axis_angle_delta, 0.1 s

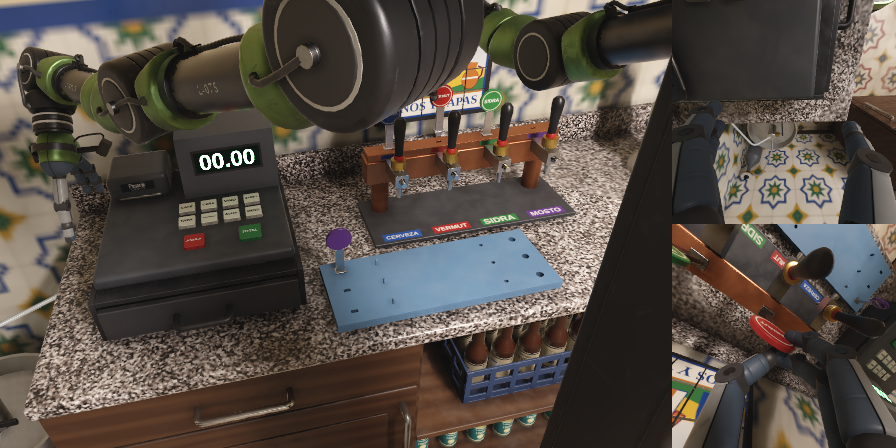R 770 -101 1196, -14 17 -97, -67 71 22, 0, tips 0 -2 142, 12 9 146, -12 -6 140. L 581 628 1149, 0 0 -100, -99 12 0, 126, tips 0 75 145, 12 -74 147, -12 -74 147. Base. Camera -289 327 1687, 79 -15 -60, -21 -98 -4

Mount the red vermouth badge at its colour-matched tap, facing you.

right position: -0.6 0.1 -0.7; rotation: 0.33 -0.21 0.92 1.1; thumb: 0.0 2.8 -1.9; index: 0.0 -4.0 -3.1; middle: 0.0 -1.8 -1.4
left position: 0.0 0.0 0.0
